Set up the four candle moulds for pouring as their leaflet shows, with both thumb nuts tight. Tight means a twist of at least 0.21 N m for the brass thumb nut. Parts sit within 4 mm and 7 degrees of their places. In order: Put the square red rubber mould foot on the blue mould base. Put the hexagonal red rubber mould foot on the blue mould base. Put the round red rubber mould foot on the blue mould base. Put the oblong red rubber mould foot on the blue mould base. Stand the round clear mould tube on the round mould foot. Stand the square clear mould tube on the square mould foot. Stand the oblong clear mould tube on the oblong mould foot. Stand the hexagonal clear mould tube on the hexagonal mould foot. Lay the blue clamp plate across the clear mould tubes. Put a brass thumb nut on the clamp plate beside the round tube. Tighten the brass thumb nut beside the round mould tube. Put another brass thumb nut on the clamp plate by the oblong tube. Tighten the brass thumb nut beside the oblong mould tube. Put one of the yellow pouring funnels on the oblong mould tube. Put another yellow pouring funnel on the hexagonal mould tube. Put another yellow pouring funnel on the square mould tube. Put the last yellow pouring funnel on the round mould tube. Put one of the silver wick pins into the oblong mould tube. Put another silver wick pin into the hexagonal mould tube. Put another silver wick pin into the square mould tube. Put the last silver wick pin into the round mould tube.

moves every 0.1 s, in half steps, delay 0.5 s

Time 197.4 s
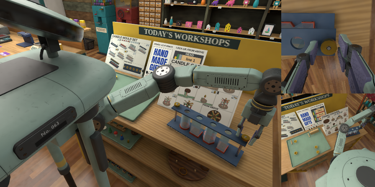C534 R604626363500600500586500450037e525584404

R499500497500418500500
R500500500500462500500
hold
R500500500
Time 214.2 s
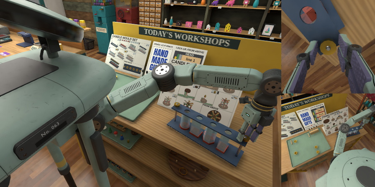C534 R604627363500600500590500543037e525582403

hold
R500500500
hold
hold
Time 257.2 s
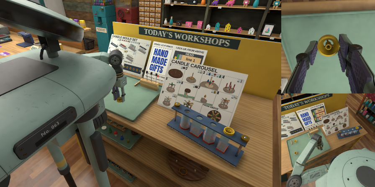C534 R471636443499600500416499555038e383586434

R597458465501490498500e615488548
R597460462501490498500e615486536
R595462461499492497500e614486525
R597460458498492499500e620490519
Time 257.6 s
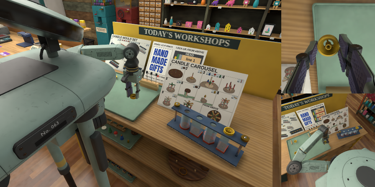C534 R492626437499600500413500550038e404578447

R593464456500492500500e617488508
R593468453501492498500e618494502
R593476449501490498500e616498494
R595484445501490498500e613494483
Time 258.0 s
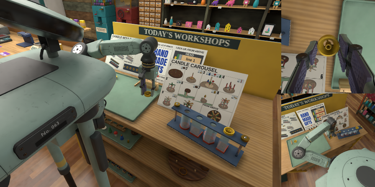C534 R513617429500600500410500544038e429575455

R595496441501490498500e614506481
R592508441499492497500e607510477
R591516439499492497500e599504466
R590520438501492498500
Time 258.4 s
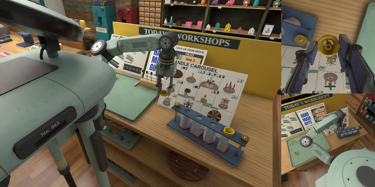C534 R533610419499600500407500538038e454574456

R589522435501490498500
R586524436499490497500
R581524440499492497500e586528456
R574524445499494497500e578536459
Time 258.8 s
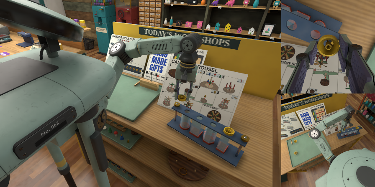C534 R552611406499600500405499532038e478574450

R559530455501494498500e559526464
R541534468
R523530483499498497500
R511526492
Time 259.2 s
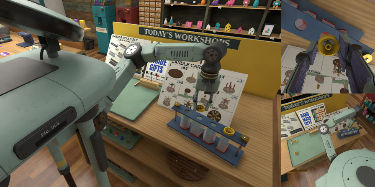C534 R571615392499600500403499525038e497576439

hold
R500504500
hold
hold
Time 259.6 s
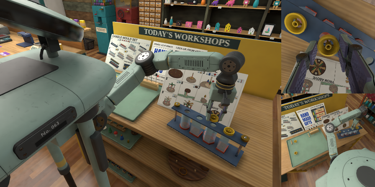C534 R580621385500600500402500522038e507581433

R502502501
R500504500
R500508500
R500510500
R500512500
R500512500
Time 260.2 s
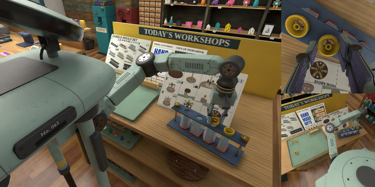C534 R580623385500600500402500522038e507582433

R500512500
R500508500
R500508500
hold
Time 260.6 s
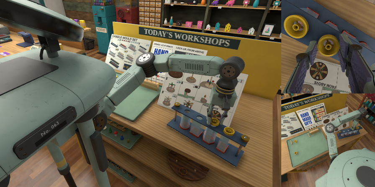C534 R581625384500600500403500522038e507583434

R500500500
R500498500
hold
hold
